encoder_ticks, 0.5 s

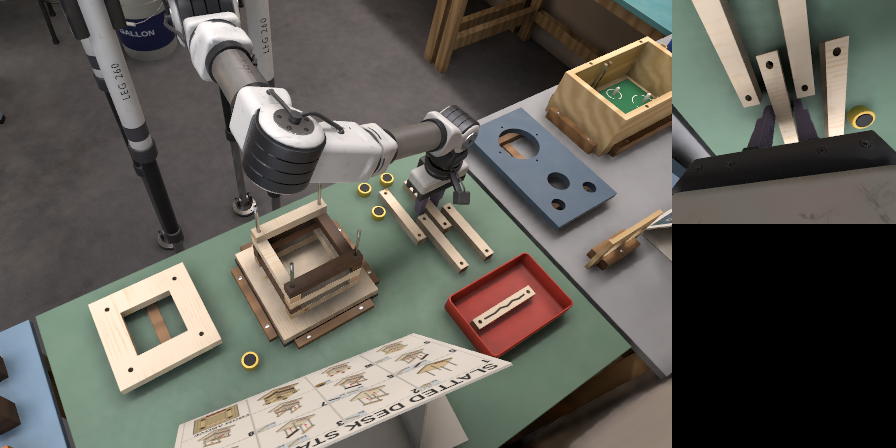R joints 13 97 -110 111 -90 69 98, 589 291 15, -1 0 -100, -2 -100 0, 27. Torso joints 660. Base. Camera 980 -242 841, -45 34 -83, 53 84 6
2190,3148,791,3307,1020,2828,3162,27,660,0,0,2048

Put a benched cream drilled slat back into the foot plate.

2199,3165,811,3318,1041,2841,3159,0,660,0,0,2048
